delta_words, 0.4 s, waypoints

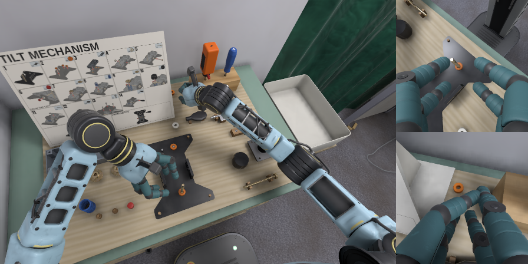R 11 608 492, -42 67 61, 82 0 57, 0, tips 19 16 127, 19 26 141, -19 11 140, -19 -10 139. L -27 524 143, 58 79 -18, -46 14 -88, 29, tips 19 23 132, 19 -22 131, -19 -22 131, -19 23 131. Base. Camera 692, 9 87 48, 99 -11 0

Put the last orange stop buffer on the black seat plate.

R left 3 down 15 away 5 tipaway 1t500512488i500488499m500500500r500500500 L left 98 down 6 near 7 tipaway 31 ccw 8 tipleft 24 open 1t500500500i500500500m500500500r500500500 B500500500
